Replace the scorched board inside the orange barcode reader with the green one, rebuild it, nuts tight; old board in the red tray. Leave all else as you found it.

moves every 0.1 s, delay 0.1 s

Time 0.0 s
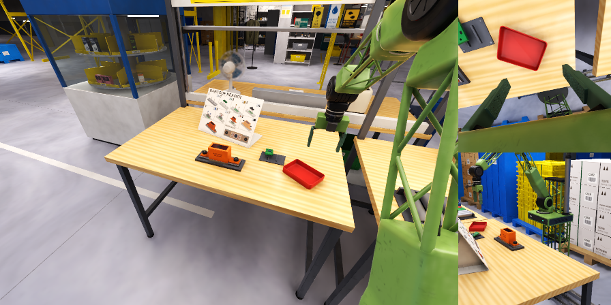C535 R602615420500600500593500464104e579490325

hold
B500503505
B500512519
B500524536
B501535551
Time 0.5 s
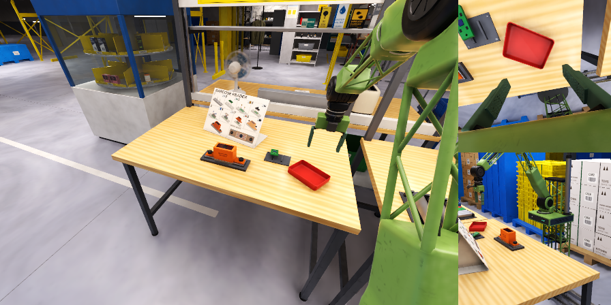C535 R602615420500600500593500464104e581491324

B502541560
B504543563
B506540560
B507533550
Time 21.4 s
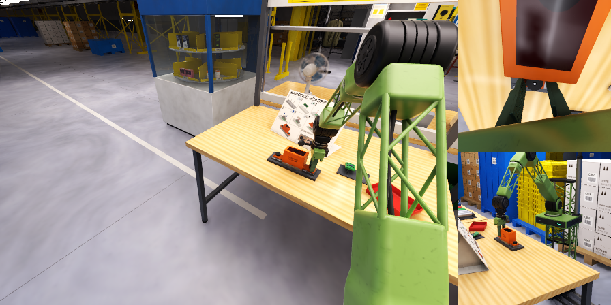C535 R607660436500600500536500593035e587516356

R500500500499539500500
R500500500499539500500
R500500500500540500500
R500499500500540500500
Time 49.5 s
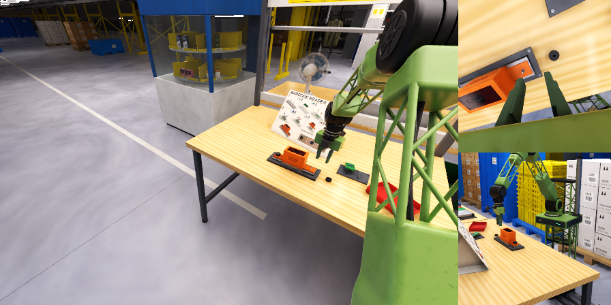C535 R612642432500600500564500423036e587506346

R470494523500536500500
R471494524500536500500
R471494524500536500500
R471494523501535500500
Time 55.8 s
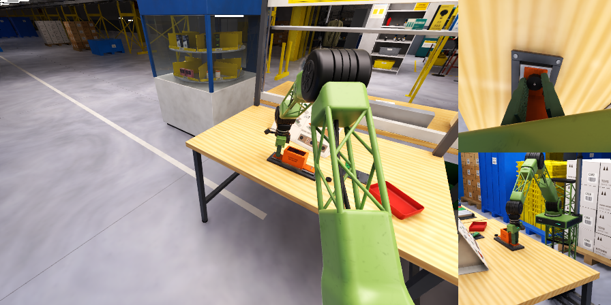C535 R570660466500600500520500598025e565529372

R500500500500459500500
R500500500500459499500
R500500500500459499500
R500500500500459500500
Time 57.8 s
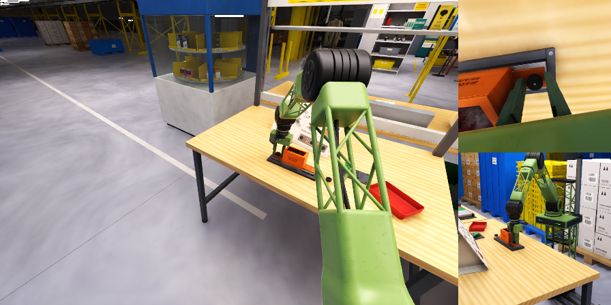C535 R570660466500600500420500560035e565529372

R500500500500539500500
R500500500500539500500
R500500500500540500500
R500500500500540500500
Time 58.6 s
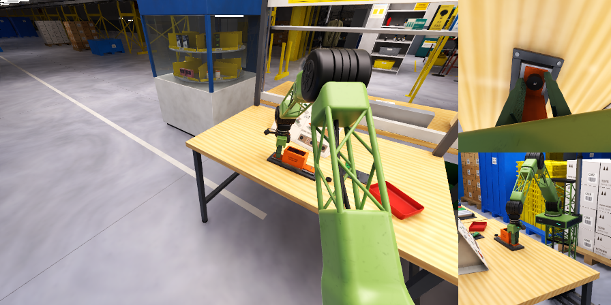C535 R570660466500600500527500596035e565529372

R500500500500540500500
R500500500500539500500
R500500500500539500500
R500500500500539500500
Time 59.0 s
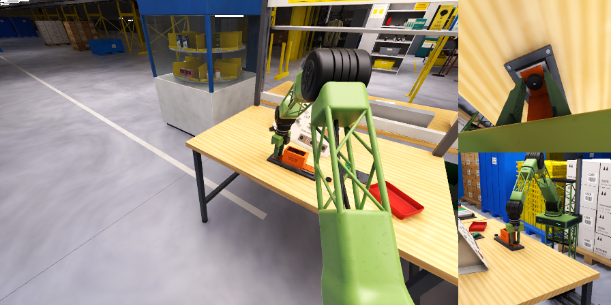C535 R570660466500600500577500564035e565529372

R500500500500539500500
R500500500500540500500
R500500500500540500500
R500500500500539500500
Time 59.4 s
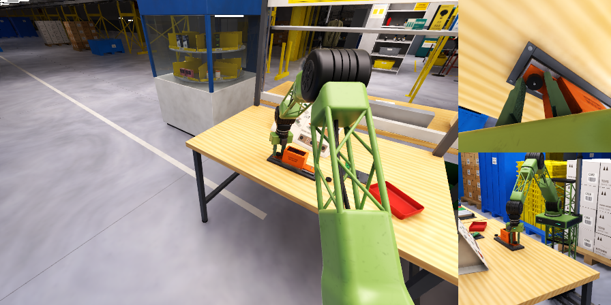C535 R570660466500600500600500508035e565529372

R500500500500539500500
R500500500500539500500
R500500500500540500500
R500500500500540500500
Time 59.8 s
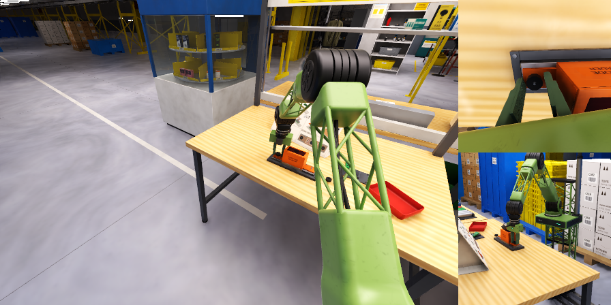C535 R570660466500600500587500450035e565529372

R500500500500539500500
R500500500501539500500
R500500500501539500500
R500500500500539500500
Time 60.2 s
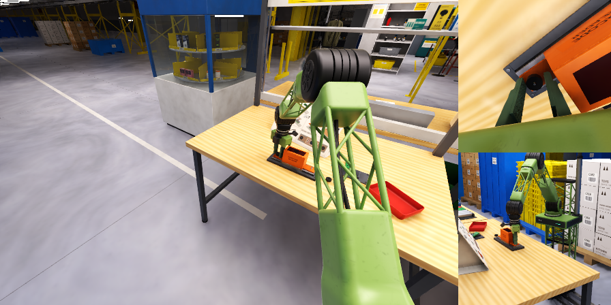C535 R570660466500600500543500410035e565529372

R500500500500540500500
R500500500500540500500
R500500500500539500500
R500501500500539500500
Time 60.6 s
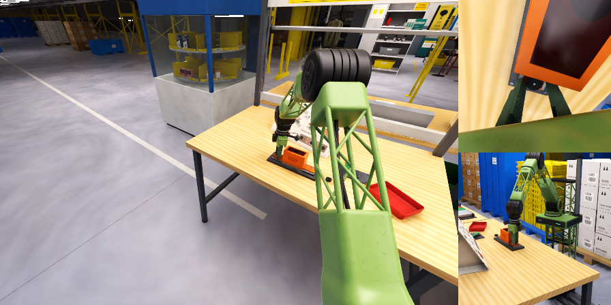C535 R570660466500600500484500401035e565529372

R500500500500539500500
R500499500500540500500
R500500500500540500500
R500500500500539500465
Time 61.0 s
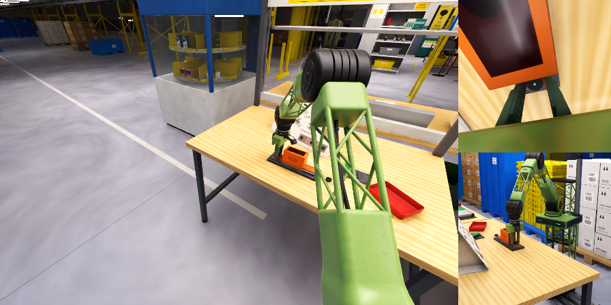C535 R570660466500600500430500428035e565529372

R500500500500528500500
R500500500500512500500
hold
hold
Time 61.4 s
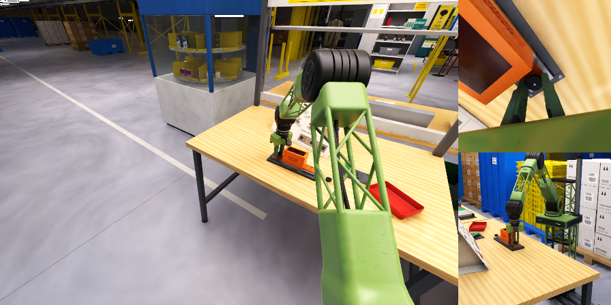C535 R570660466500600500411500455025e565529372

hold
hold
R500500500500490500500
R500500500500474500500
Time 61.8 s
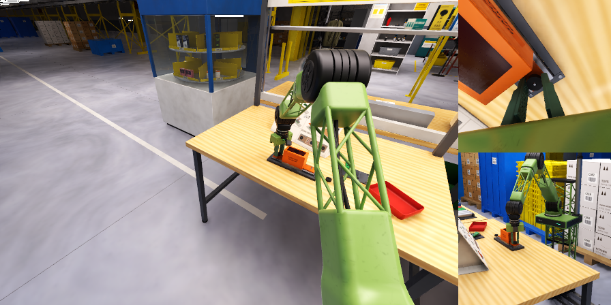C535 R570660466500600500412500453025e565529372

R500500500500464500500
R500500500500461500500
R500500500500460500500
R500500500500460500500
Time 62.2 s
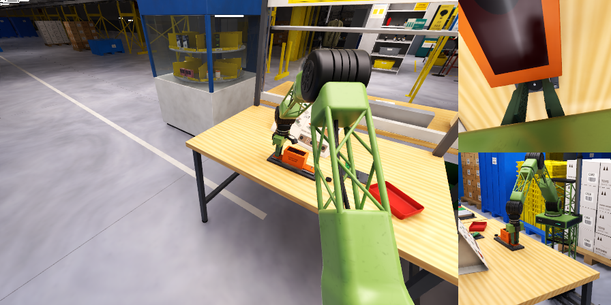C535 R570660466500600500449500414025e565529372

R500500500500461500500
R500500500500461500500
R499500500500460500500
R499500500500460500500
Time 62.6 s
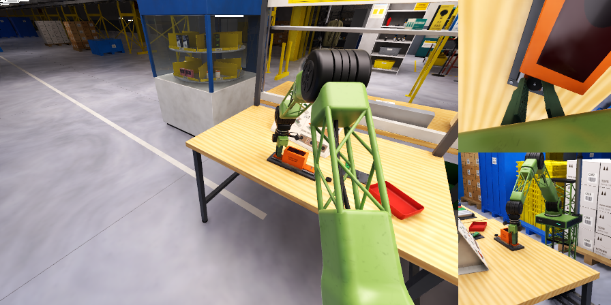C535 R570660466500600500507500400025e565529372

R500500500500461500500
R500500500500461500500
R500500500500460500500
R500500499500460500500
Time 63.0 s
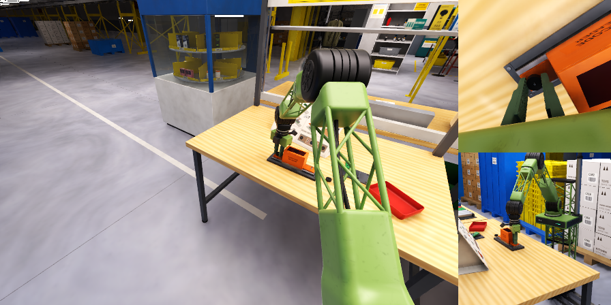C535 R570660466500600500562500422025e565529372

R500500499500461500500
R500500500499461500500
R500500500499460500500
R500500500500460500500
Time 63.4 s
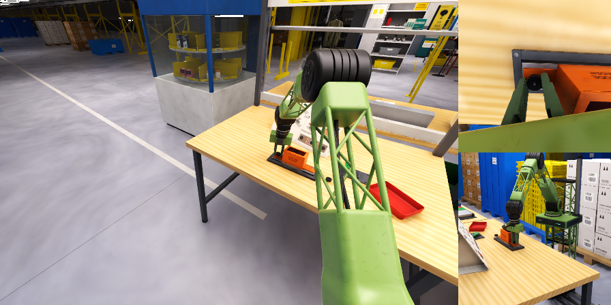C535 R570660466500600500596500471025e565529372

R500500500500461500500
R500500500500461500500
R500500500500460500500
R500500500500460500500
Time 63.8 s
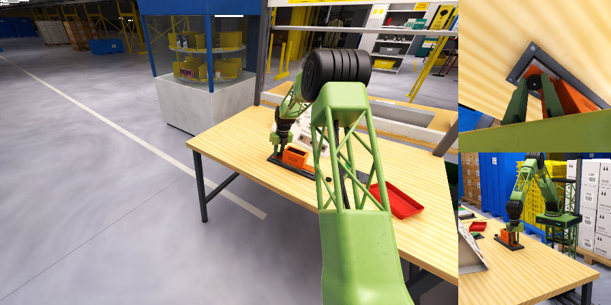C535 R570660466500600500595500531025e565529372

R500500500500461500500
R500500500500461500500
R500500500500461500500
R501500500500460500500
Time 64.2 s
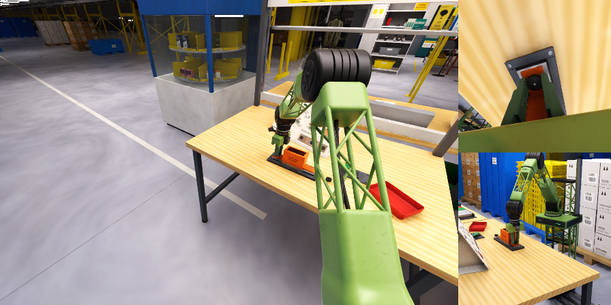C535 R570660466500600500561500579025e565529372

R501500500500460500500
R501500500500461500500
R500500500500461500500
R500500500500460500500
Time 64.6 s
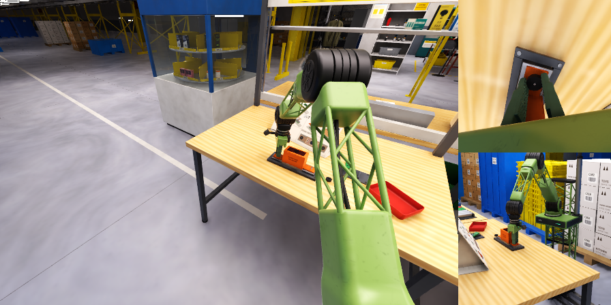C535 R570660466500600500505500600025e565529372

R501500500500460500500
R501500500500461500500
R501500500500461500500
R500500500500460500500
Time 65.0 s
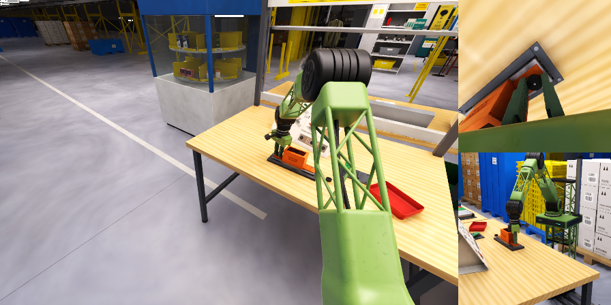C535 R570660466500600500447500585025e565529372

R500500500500460500500
R501500500500461500500
R501500500500466500500
R500500501500481500500
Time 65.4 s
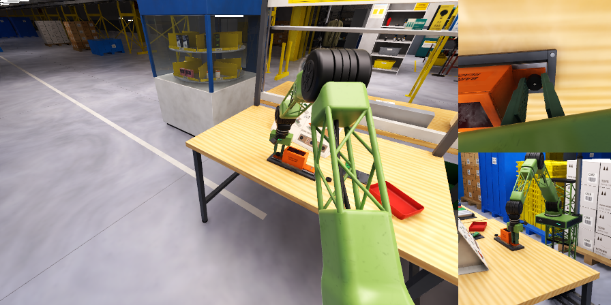C535 R570660466500600500409500541025e565529372

hold
hold
R500500500500500500510
hold
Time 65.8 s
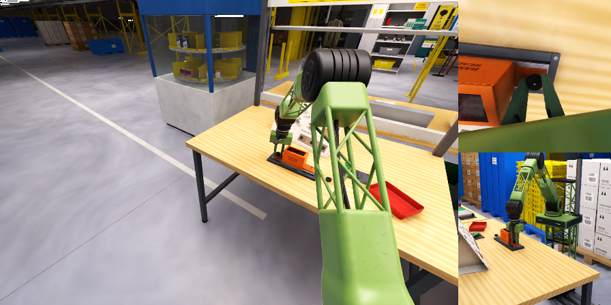C535 R570660466500600500405500531025e565529372

hold
hold
hold
R500500500500512500500
R500500500500528500500
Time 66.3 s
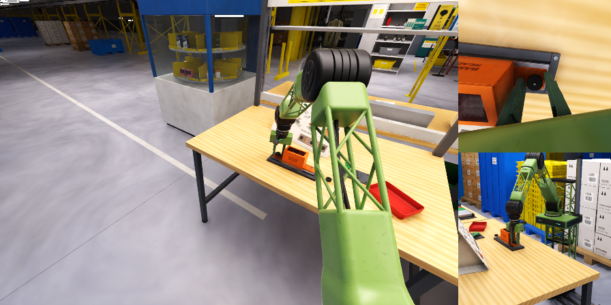C535 R570660466500600500405500531035e565529372

R500500500500537500500
R500500500500540500500
R500500500500540500500
R500500500500539499500
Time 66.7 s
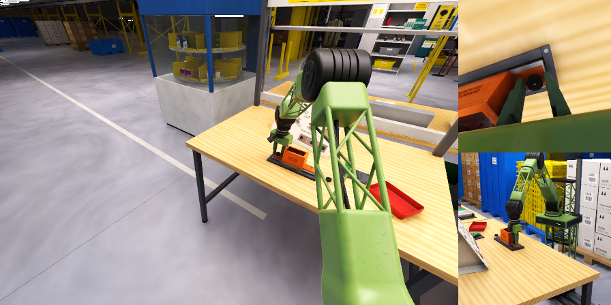C535 R570660466500600500432500573035e565529372

R500500500500539500500
R500500500500539500500
R501500500500539500500
R500500500500540500500
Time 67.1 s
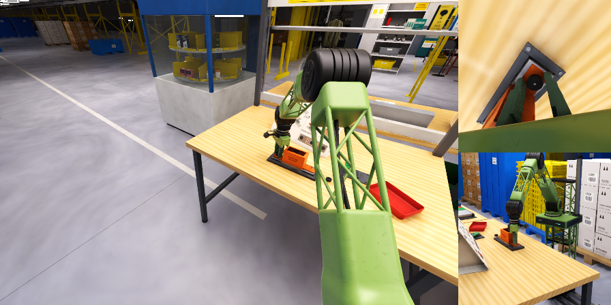C535 R570660466500600500485500599035e565529372

R500500500500540500500
R500500500500539500500
R500500500500539500500
R500500500500539500500
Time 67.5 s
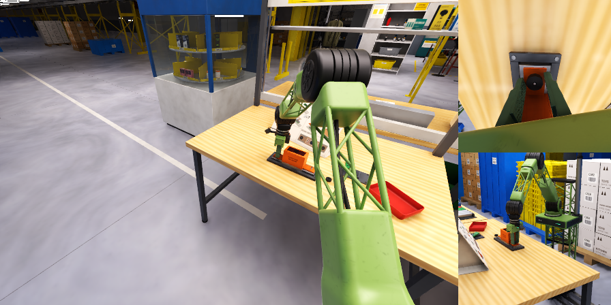C535 R570660466500600500544500590035e565529372

R500500500500540500500
R500500500500540500500
R500500500500539500500
R500500500500539500500
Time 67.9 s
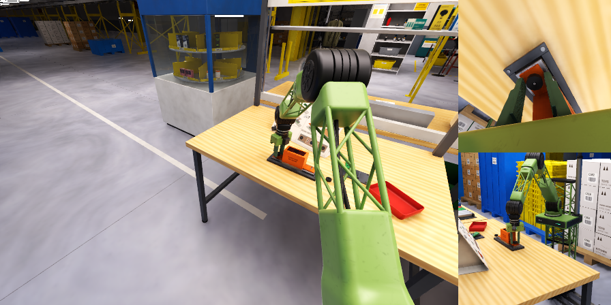C535 R570660466500600500588500548035e565529372

R500500500500539500500
R500500500500539500500
R500500500500540500500
R500500500500540500500
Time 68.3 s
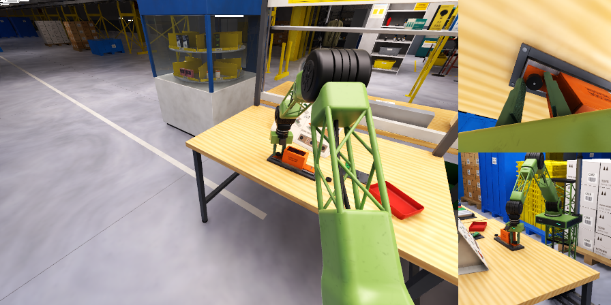C535 R570660466500600500600500490035e565529372

R500500500500539500500
R500500500500539500500
R500500500500539500500
R500500500500540500500
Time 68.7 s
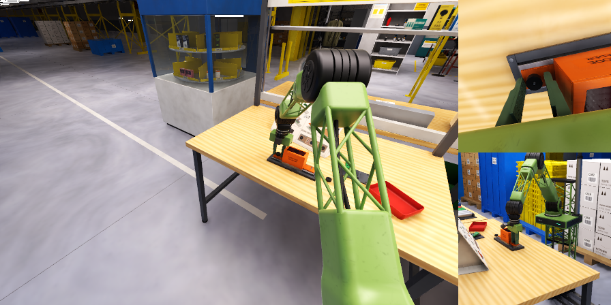C535 R570660466500600500576500435035e565529372

R500500500501540500500
R500500500501539500500
R500499500500539500500
R500500500500539500500
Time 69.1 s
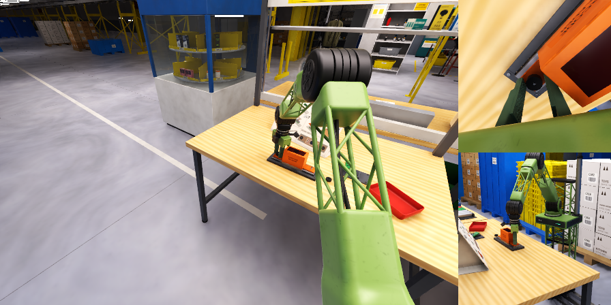C535 R570660466500600500526500403035e565529372

R499500500500539500500
R499500500500540500500
R500500500500540500500
R501500500500539500500
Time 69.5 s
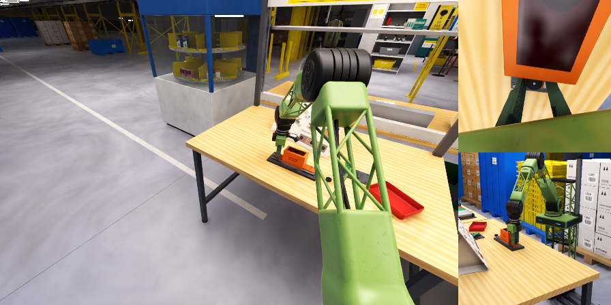C535 R570660466500600500466500406035e565529372

R500500500500539500500
R500500500500539500500
R500500500500533500465
R500500500500518500500
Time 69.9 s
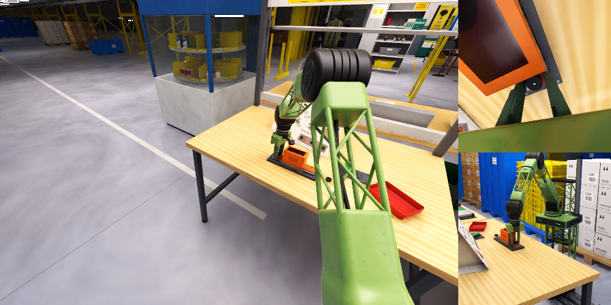C535 R570660466500600500419500441035e565529372

hold
hold
hold
hold
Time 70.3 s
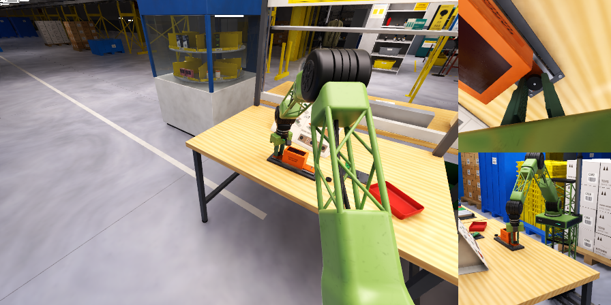C535 R570660466500600500411500455025e565529372

R500500500500493500500
R500500500500478500500
R500500500500466500500
R500500500500462500500
